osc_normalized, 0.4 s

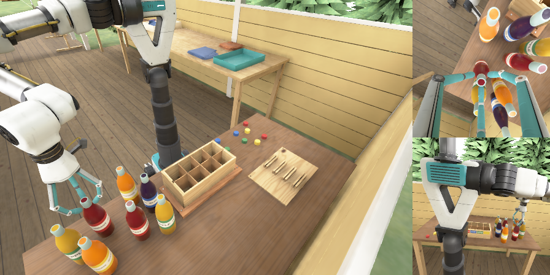R 484 -469 194, 0 0 -100, 99 13 0, 37, tips 0 -25 200, 21 12 200, -21 12 199. Base. Camera 937 -350 721, -62 44 -66, 57 82 2

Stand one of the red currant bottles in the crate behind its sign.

[-0.001, 0.001, -0.009, 0.000, 0.000, 0.000, 0.60, 0.000, 0.019, 0.000, -0.016, -0.010, 0.000, 0.016, -0.006, 0.000, 0.000, 0.000, 0.000]
